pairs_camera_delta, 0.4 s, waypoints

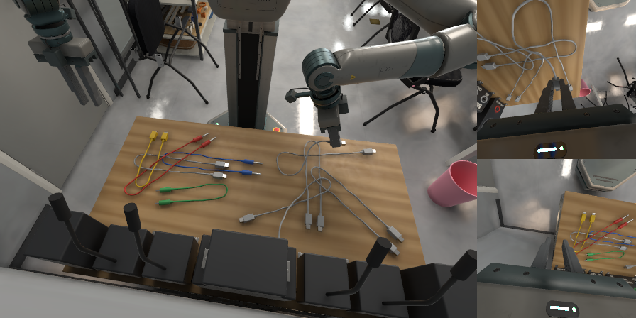R -420 -167 676, -2 66 75, 99 11 -7, 30. L 290 -57 711, 43 53 73, 15 -84 52, 17. Base. Camera 693, 0 -52 -85

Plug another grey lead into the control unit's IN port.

R: position x=+0 y=+0 z=+0 rotation rx=+0.0 ry=+0.1 rz=-0.1 | L: position x=-131 y=+2 z=-18 rotation rx=+0.2 ry=+14.1 rz=+22.2 grip=-17 | base forward=+0 left=+0 turn_left=+0.0
